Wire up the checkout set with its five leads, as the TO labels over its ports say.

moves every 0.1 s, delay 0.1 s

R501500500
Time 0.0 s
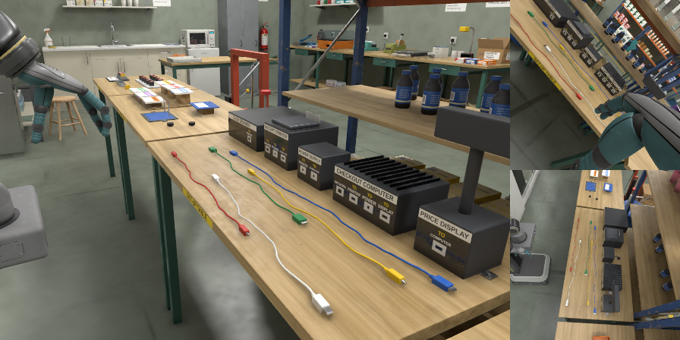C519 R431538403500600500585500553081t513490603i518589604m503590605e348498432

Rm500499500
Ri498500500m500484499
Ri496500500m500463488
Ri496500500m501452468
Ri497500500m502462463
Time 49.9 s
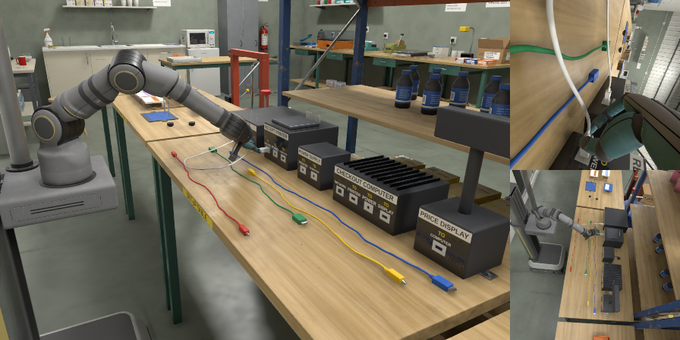C519 R502598569567562541450497587010t514523604i513556605m505536560e424526503

Rt500496500i500504500m500500502
Ri500499500m500500501
R499498500t500499500i500501500
R494491497
R489483494500501501500
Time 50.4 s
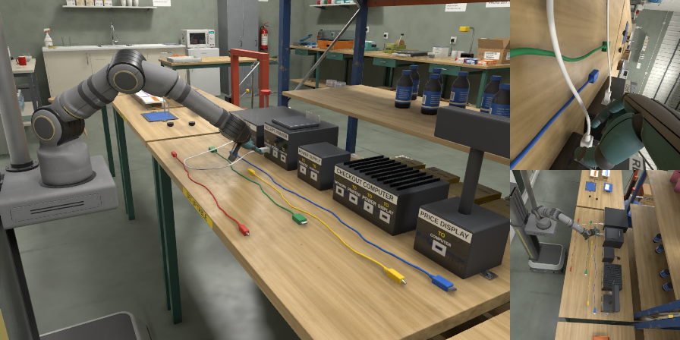C519 R502597569567561541450497587021t513516604i513563605m505536562e423526503

R487479493498505505500
R487481493496509510500
R489485495493514515500
R490489496492518520500
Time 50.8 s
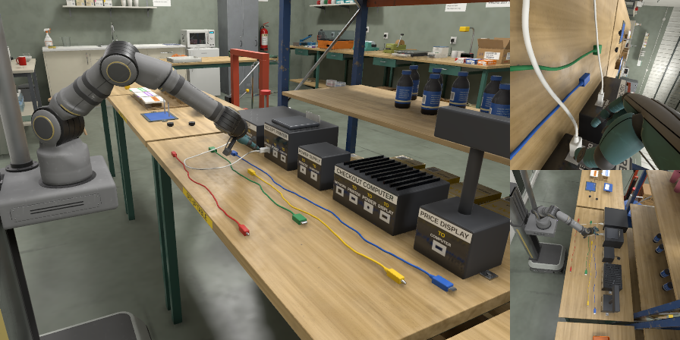C519 R498592567566566536455496589022t513515604i513564605m505536562e418518504

R491491496492521523500
R491492496492522526500
R492493495494523527500
R493494495495523527500
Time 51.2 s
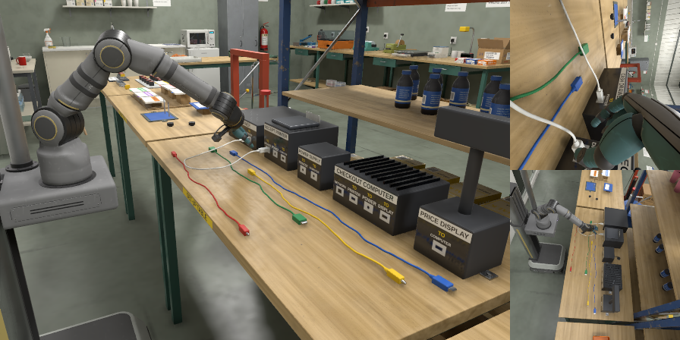C519 R495590565554582517475496597022t513515604i513564605m505536562e413513511

R493496494497523527500
R494497494499523527500
R494498494500523528500
R495499494502524528500
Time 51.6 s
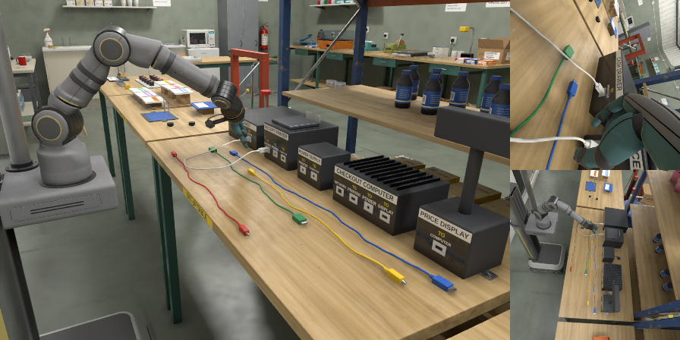C519 R492589563531595504500496600022t513515604i513564605m505536562e412512516

R495500494504524528500
R495501493506524527500
R495501492507523527500
R495501492509523526500
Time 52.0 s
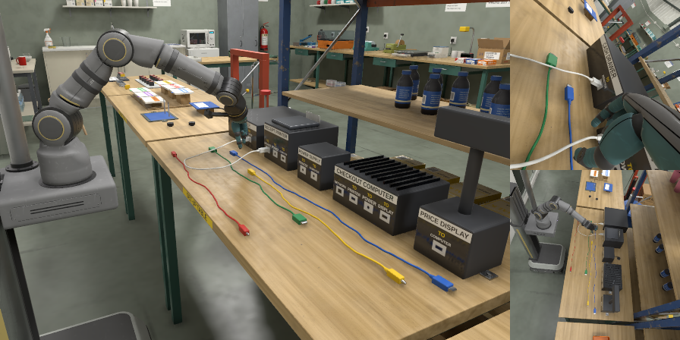C519 R490589561504600503526496596022t513515604i513564605m505536562e414514518

R495502491510523525500
R494502491512523525500
R494503490514523524500e505504487
R493504490516523523500
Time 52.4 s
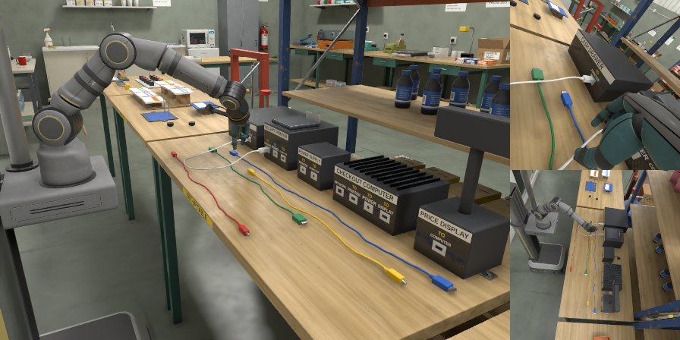C519 R487590559479597516549496587022t513515604i513564605m505536562e416515517

R493504490517523522500
R492505490518523521500
R492505490519523520500
R491506489520522518500
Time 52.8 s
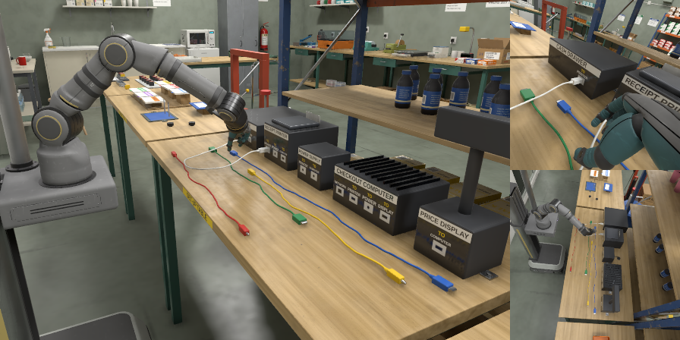C519 R484591557465585539569496572022t513515604i513564605m505536562e416516512

R491506489519521516500
R491506489518519513500
R492505491516517511500
R493504492514514508500
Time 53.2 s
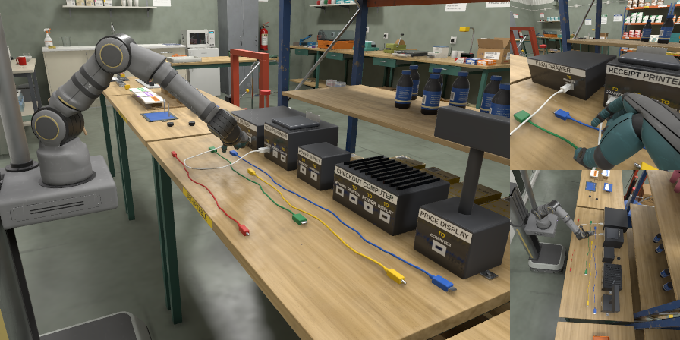C519 R482592554463569562584497554022t513515604i513564605m505536562e416516507

R494503494511511506500
R495503495508508504500
R496502497505505503500
hold
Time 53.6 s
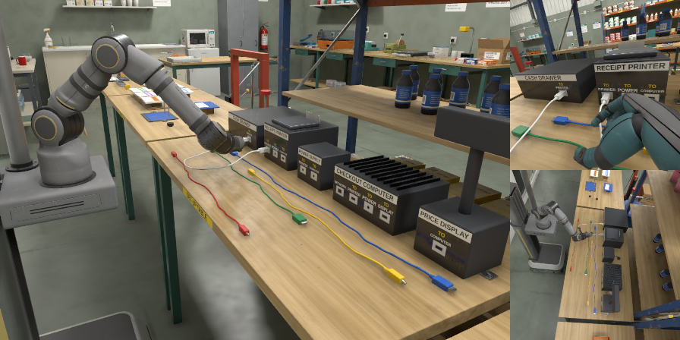C519 R480593553466559574590497543022t513515604i513564605m505536562e415515505

hold
hold
hold
B502496500
B507485500
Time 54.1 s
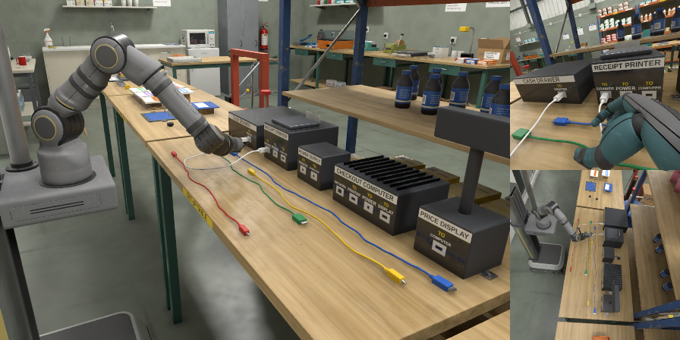C519 R479593552467557575591497542022t513515604i513564605m505536562e416515505

B514470500
R503501498 B520457500
B522453500
B520456500
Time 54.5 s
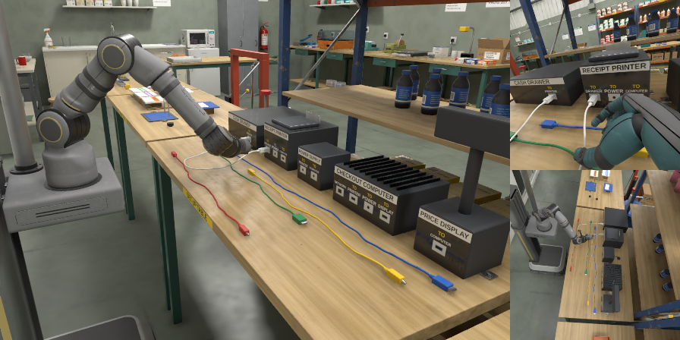C519 R490593544467557575591497542022t513515604i513564605m505536562e428516495

B515468500
B508483500
hold
hold
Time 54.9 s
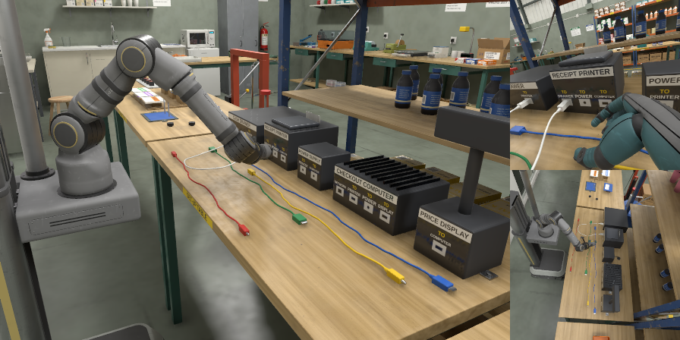C519 R501593536467557575591497542022t513515604i513564605m505536562e436516489

hold
hold
hold
hold
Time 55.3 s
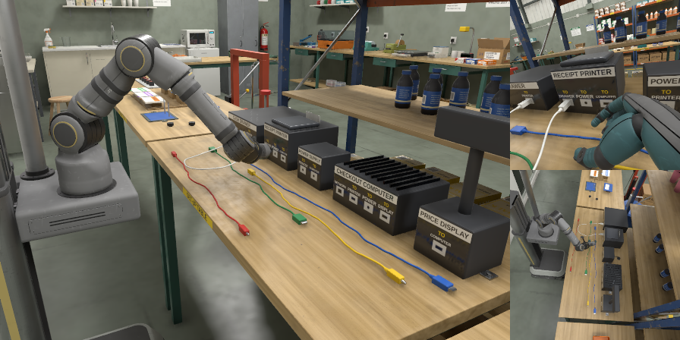C519 R500593537467557575591497542022t513515604i513564605m505536562e436516489

R500507500t500502500i500499500
R500515500t500505500i500496500
R500523500
R500527500t500504500i500496500
R500526500t500503500i500497500
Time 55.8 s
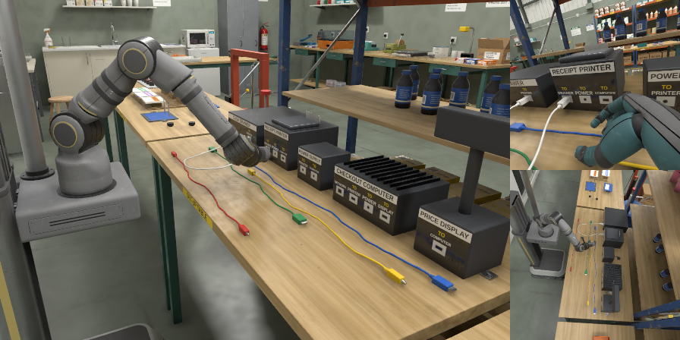C519 R500597537467557575591497542017t513519604i513561605m505536562e438518489

R500523500t500503500i500497500
R500517500t500503500i500497500
R500511500t500503500i500497500
Rt500503500i500497500
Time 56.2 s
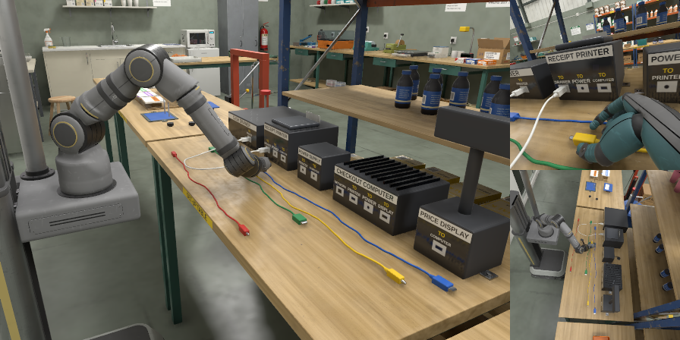C519 R500604537467557575591497542012t513522604i513558605m505536562e441522488

Rt500503500i500497500
Rt499503500i500497500
Rt499504500i500497500
Rt499504500i500497500
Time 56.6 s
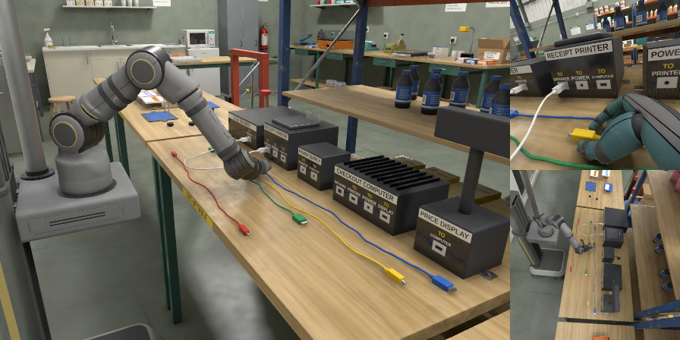C519 R500605537467557575591497542008t514525604i513554605m505536562e441522488

Rt499504500i500497500
Rt498504500i500497501
Rt498505500i500497501
R501499500t498501500i500499500
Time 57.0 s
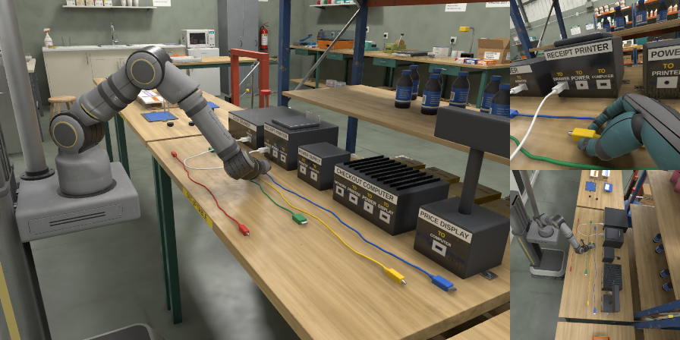C519 R500605537467557575591497542004t514528605i513552606m505536562e441522488

R500491501500501500500t499507497i501493497m500500499
R500481500500503500500t500514494i502487494m500500497
R501471498500509500500i502488495
R503466493500516500500t501508498i501494498m500500497
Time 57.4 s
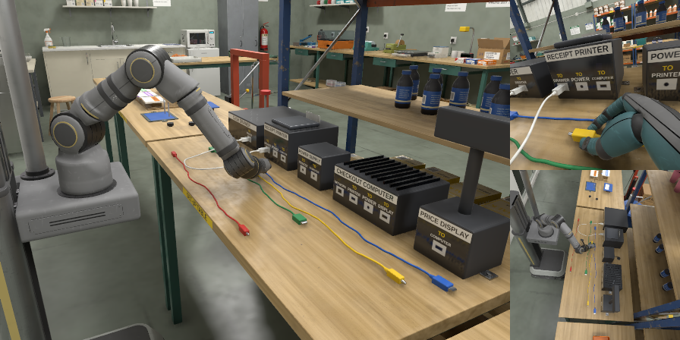C519 R500602537468557575591497541001t513530604i513550605m505537561e439519488

R507466486500524500500t501507498m500500497
R511470480500529500500i501493498
R514476475500533500500m500500497
R516482472500534500500
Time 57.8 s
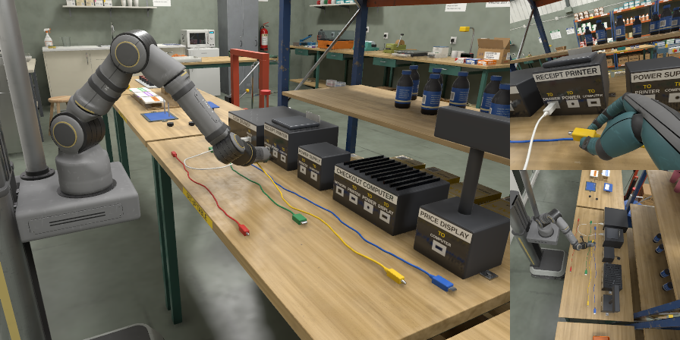C519 R503592533487557581598497518002t513530604i513551605m506537558e430510489

R517488471500535500500
R517492470500536500500m500500498
R517495471500536500500t501508497i501492497m500500498
R517497471500536501500m500500498
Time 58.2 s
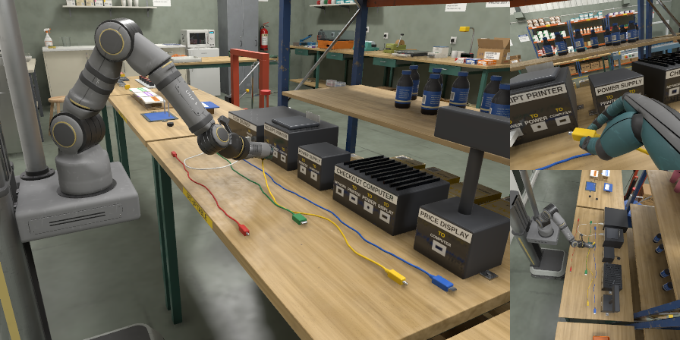C519 R509588525516557580598497482002t513530604i513551605m506537555e423505491

R518499472500536501500t502510497i502490497m500501498
R519500472500536501500t502512496i502489496
R520503473500536500500t501514495i502487495
R522504473500536500500t501515494i502485494
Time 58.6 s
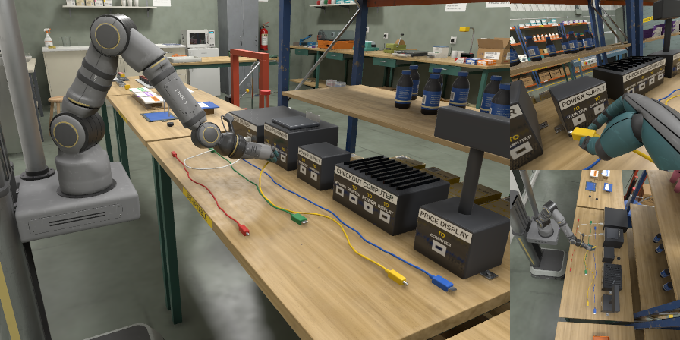C519 R515588516544557569585498448002t515530604i513550605m506538553e421504495

R524507476500535500500t501517493i503484493
R526509479500534500500i503484494
R527513485500530500500
R526516491500526500500
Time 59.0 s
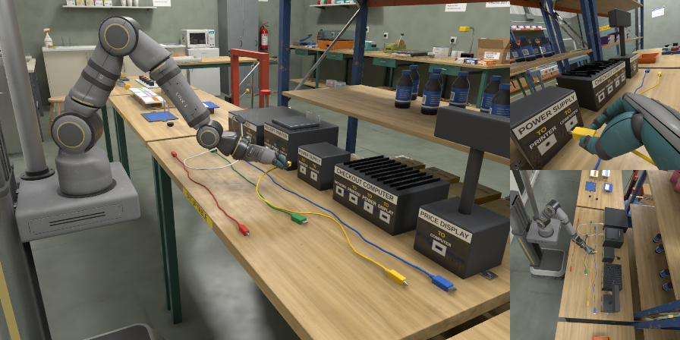C519 R523590508565557550562498421001t515531604i514550605m506538553e426507503

R523518498500520500500
R520518503500514500500
R516515505t500510497i501488496
R512512504t500506499i500493498
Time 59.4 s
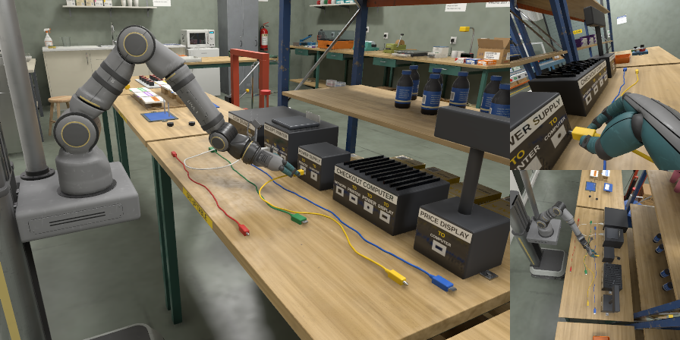C519 R530595507574557535544498410001t515531604i514551605m506538553e432513510

R508508503500502500500
Rt500507498
hold
hold
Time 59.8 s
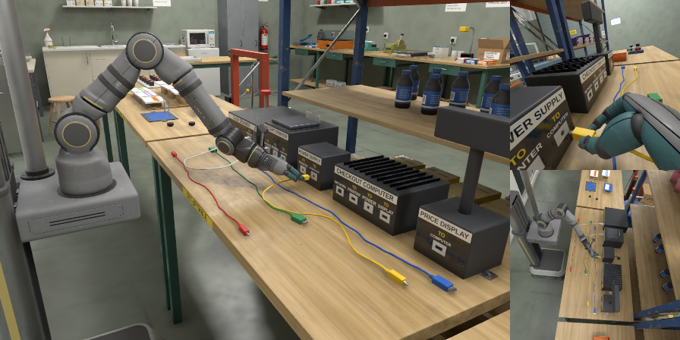C519 R533598508575557533542498409002t514530605i513551605m506538553e434515511

hold
R501499500500497500500
R503500501499494501500
R503500500499493501500
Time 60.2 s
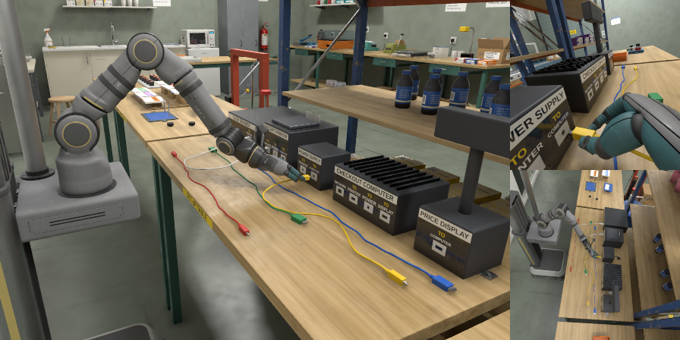C519 R533598508574557535544498410002t514530604i513551605m506538553e434515511

R503500500499494501500
R503499501
R503499501500498500500
R504499502
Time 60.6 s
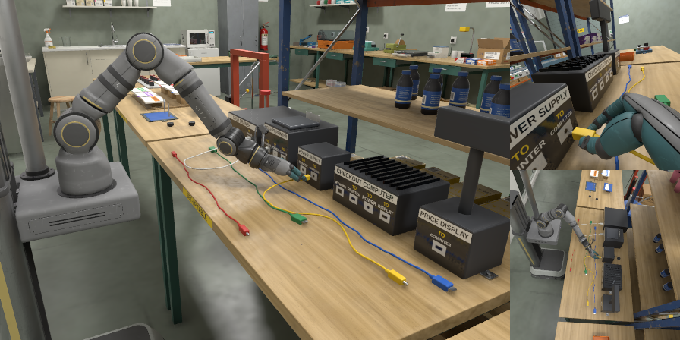C519 R534598508572558538548497412002t514530604i513551605m506538553e434515509

R504500502
R505500502
R506500503
R506500503
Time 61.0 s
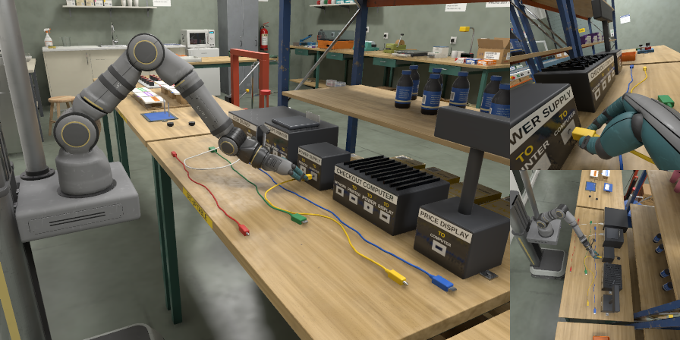C519 R535598509572558538548497413002t514530604i513551605m506538553e435516510

R506500504
R507500505t501509497i501491497
R508500505t502511496i502489496
R507500505t502513495i502487495
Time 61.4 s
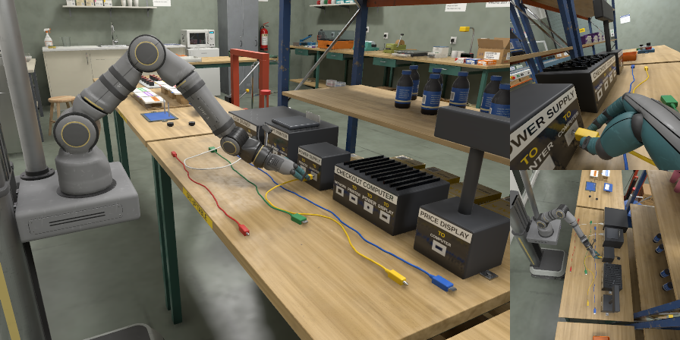C519 R537598510572558538548497413002t513530604i513551605m506538553e436517510

R507500505t503514495i503486495
Rt503516494i503484494
Rt504517493i503483493
hold
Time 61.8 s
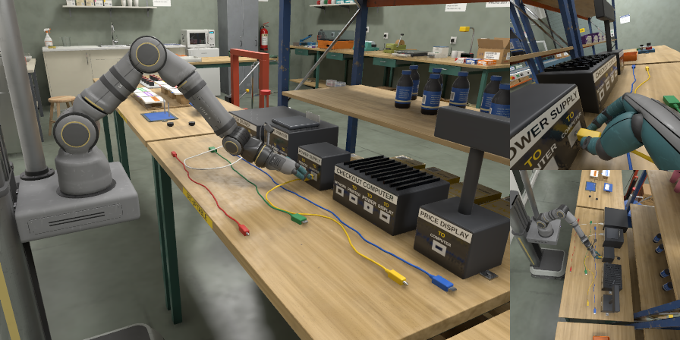C519 R537598510572558538548497412001t513531604i514550605m506538553e436517511

hold
hold
R505500504t505523490i504477489
R506500505t506524489i505476488
R507501505
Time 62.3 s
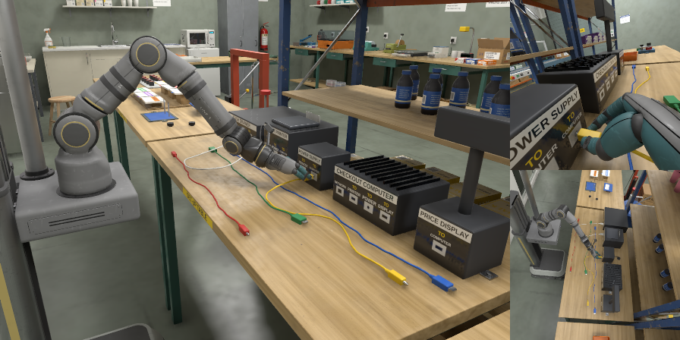C519 R537598510572558538548497412001t513531604i514550605m506538553e436517511

R507501506
R508501506
R508501507
hold
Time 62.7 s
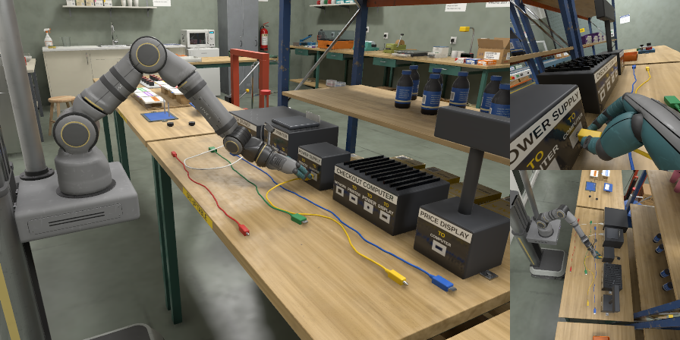C519 R538597510572558538548497412000t513531604i513550605m506538553e436517511

Rt503525488i505476488
hold
R505501504
hold
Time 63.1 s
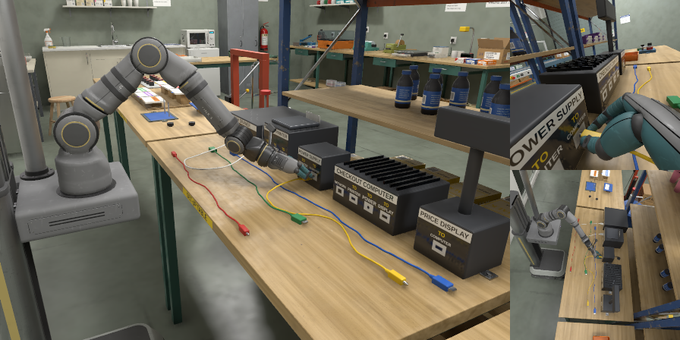C519 R539597511572558538548497412000t514531604i513550604m506538553e436518512

hold
R505500504
R505499504500499500500
R506498505
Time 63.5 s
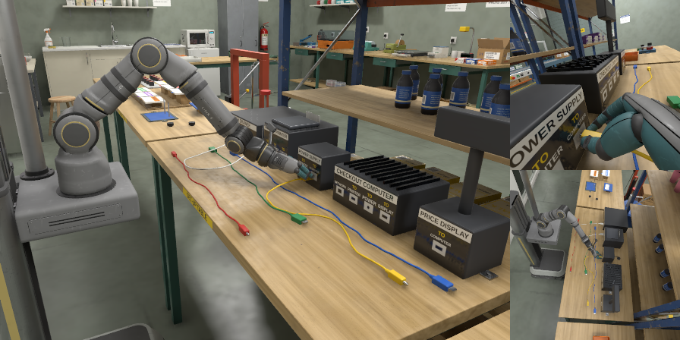C519 R539597511572558538548497412000t513531604i513550604m506538553e436518512

R507499505
R507502505
R507505505
R506506505500498500500
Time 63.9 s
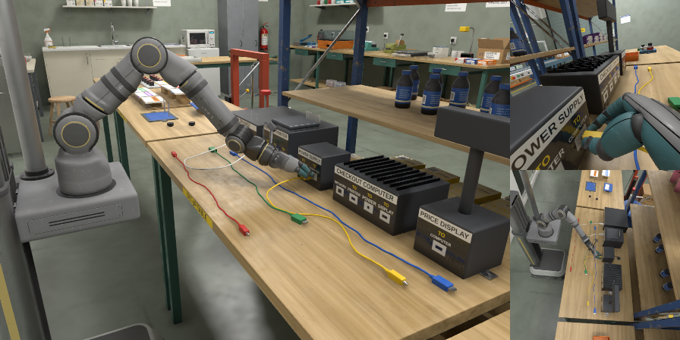C519 R539597511572558538548497412000t511531603i513550604m506538553e437518512

R507506505
R507504505
R506502505
R506501505
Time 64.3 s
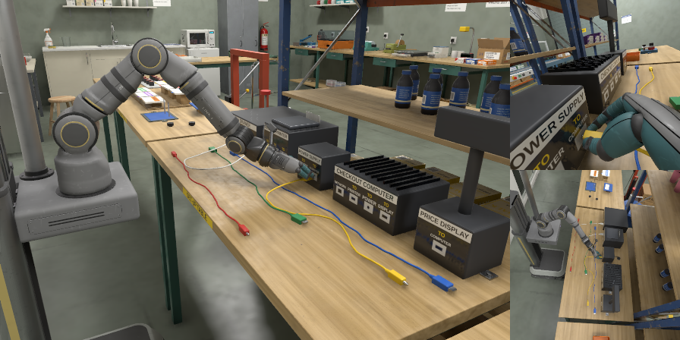C519 R540597511572558539549497413000t510531603i513550604m506538553e437518511

hold
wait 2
R505502506500501500500
R505502507500502500500
R505501508500503500500
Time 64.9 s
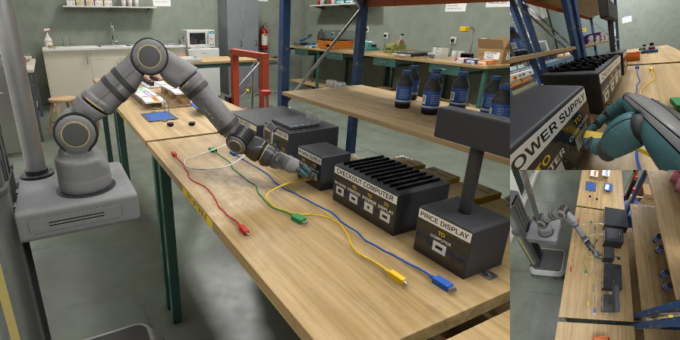C519 R540597511572558538549497413000t509531603i513550604m506538553e437518512

R505501508500504500500
R506501508
hold
hold
